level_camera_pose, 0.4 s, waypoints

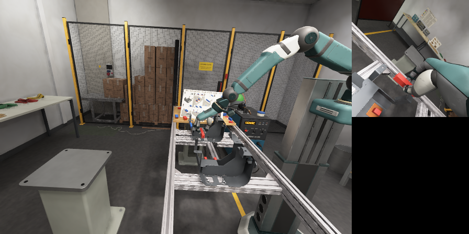R 160 333 719, -1 100 8, -100 -1 0, 8, tips 14 36 125, 21 59 126, 4 60 125. Base. Camera 517, 2 34 94, 100 -5 0
R540583430499600508400499500008t500500500i500500500m500500500 B500500500

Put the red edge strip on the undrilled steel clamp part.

R539605432498600508400498501000t503520493i499486495m500494498
